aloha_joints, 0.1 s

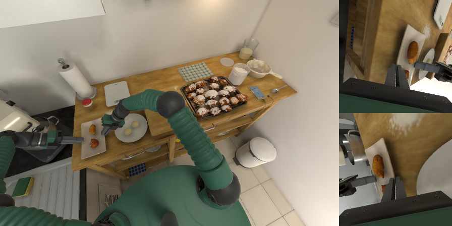R joints -13 56 21 79 44 36 -11, 534 223 922, 0 71 -70, -1 -70 -71, 6. L joints 60 80 64 56 -22 87 -18, 533 353 923, -1 -71 -70, -1 -70 71, 5. Torso joints 636. Base. Camera 101 -21 1610, 51 -21 -83, -37 -93 0
[1.052, 1.390, 1.116, 0.970, -0.383, 1.521, -0.316, 0.05, -0.229, 0.973, 0.367, 1.374, 0.762, 0.626, -0.187, 0.05, 0.636, 0.000, 0.000, 0.000]

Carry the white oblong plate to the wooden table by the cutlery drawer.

[1.055, 1.387, 1.117, 0.986, -0.382, 1.506, -0.315, 0.00, -0.236, 0.975, 0.361, 1.366, 0.759, 0.628, -0.176, 0.00, 0.636, 0.000, 0.000, 0.000]
